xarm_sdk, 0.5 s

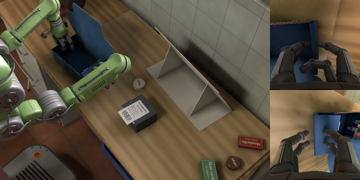R 502 -169 77, 4 54 -84, 6 84 54, 38, tips 18 -24 146, 18 30 147, -18 33 147, -18 -24 147. L 530 124 58, 2 -12 -99, 16 98 -11, 6, tips 17 12 138, 18 -10 134, -18 -41 146, -18 -23 92. Base. Camera -92 -913 1298, 43 39 -82, 67 -75 0
right.set_servo_cartesian([501.5, -168.9, 77.3, 147.3, 0.2, 175.9])
right.set_gripper_position(254)
right.move_thumb(17.5, -24.0, 146.4)
right.move_index(18.4, 29.7, 147.0)
right.move_middle(-18.4, 33.3, 146.7)
right.move_ring(-18.4, -24.1, 146.8)
left.set_servo_cartesian([530.1, 124.2, 57.7, -173.6, 2.5, 170.9])
left.set_gripper_position(42)
left.move_thumb(17.3, 11.8, 137.7)
left.move_index(18.4, -10.4, 134.5)
left.move_middle(-18.4, -41.2, 146.4)
left.move_ring(-18.4, -22.7, 91.6)
base.move(0.0, 0.0, 0.0)

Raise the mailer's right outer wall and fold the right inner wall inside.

right.set_servo_cartesian([502.0, -181.2, 74.1, 149.1, -0.2, 175.9])
right.set_gripper_position(245)
right.move_thumb(17.7, -24.0, 146.3)
right.move_index(18.4, 28.7, 146.9)
right.move_middle(-18.4, 33.1, 146.7)
right.move_ring(-18.4, -24.2, 146.7)
left.set_servo_cartesian([527.8, 124.8, 45.2, -174.1, 1.0, 170.4])
left.set_gripper_position(1)
left.move_thumb(18.8, 7.6, 139.0)
left.move_index(18.4, 3.9, 125.7)
left.move_middle(-18.4, -41.4, 146.0)
left.move_ring(-18.4, -21.1, 98.9)
base.move(0.2, 0.1, 0.0)
